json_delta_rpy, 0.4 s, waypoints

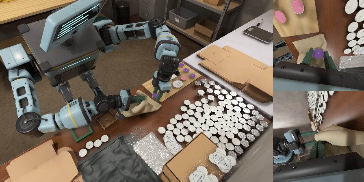R 569 176 107, 29 92 -25, -8 -24 -97, 3. L 590 255 98, -6 -19 -98, 93 -36 1, 36. Base. Camera 988 -159 789, -53 38 -76, 60 80 -2

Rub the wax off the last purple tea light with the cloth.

{"right": {"position": {"x": 0.0, "y": 0.0, "z": -1.0}, "rotation": {"roll": -0.7, "pitch": 0.2, "yaw": 0.0}, "grip": 0.04}, "left": {"position": {"x": -39.3, "y": 61.6, "z": -36.5}, "rotation": {"roll": 10.0, "pitch": -3.3, "yaw": -10.5}, "grip": 0.29}}
